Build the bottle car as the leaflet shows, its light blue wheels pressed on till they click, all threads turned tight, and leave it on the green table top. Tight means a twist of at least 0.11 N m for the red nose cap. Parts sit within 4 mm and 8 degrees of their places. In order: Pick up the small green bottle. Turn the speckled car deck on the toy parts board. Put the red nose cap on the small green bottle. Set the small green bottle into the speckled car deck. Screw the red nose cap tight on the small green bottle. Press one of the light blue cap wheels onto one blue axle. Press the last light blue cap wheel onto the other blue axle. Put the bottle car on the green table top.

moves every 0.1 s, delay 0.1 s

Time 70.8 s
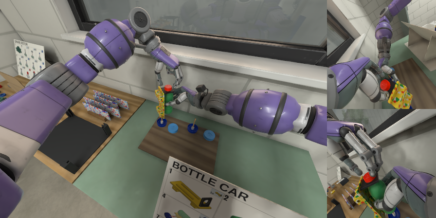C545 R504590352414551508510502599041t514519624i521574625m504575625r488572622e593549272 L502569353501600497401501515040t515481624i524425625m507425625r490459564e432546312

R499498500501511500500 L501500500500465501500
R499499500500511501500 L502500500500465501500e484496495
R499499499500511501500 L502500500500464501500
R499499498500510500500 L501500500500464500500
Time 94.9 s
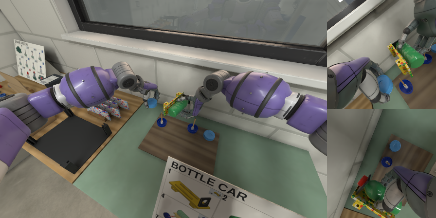C545 R518602358429547552536588469043t514518624i520575625m505576626r488576622e581548280 L480603362501600502444503417050t514487624i524423626m506422625r489457556e405557295

L492506502
Lt502478497
hold
hold
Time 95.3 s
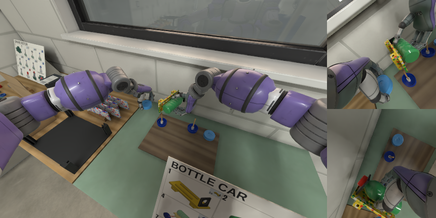C545 R515602360430547553535588468043t514518624i520575625m505576626r488576622e579548282 L476606363501600503444503417050t514487624i524423626m506422625r489457556e403557294

hold
R501508501499500501500
R502514501
R501515501499500501500
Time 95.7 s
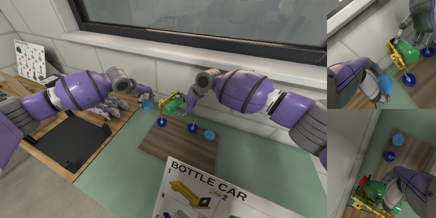C545 R515604361429547553534588467043t514518624i520575625m505576626r488576622e579548282 L476606363501600503444503417050t514487624i524423626m506422625r489457556e404557294

R501510501t503542484m500485495
R500507500
R500505499
R500505500
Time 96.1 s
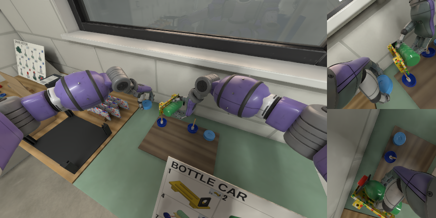C545 R515609361429547552534588466043t515518624i520575625m504576625r488575622e578552281 L476606363501600503444503417050t514487624i524423626m506422625r489457556e404557294

R500506500
hold
hold
hold
